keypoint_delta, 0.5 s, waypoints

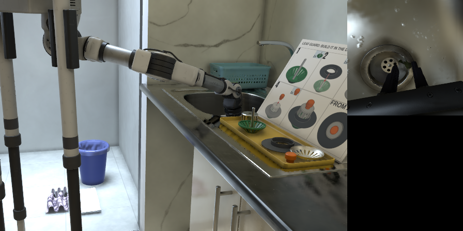R 279 516 1410, 18 98 -1, 98 -18 -4, 30. Base. Camera 1196, 1 28 96, 100 -4 0

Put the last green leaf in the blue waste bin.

R499495498513501498512495498
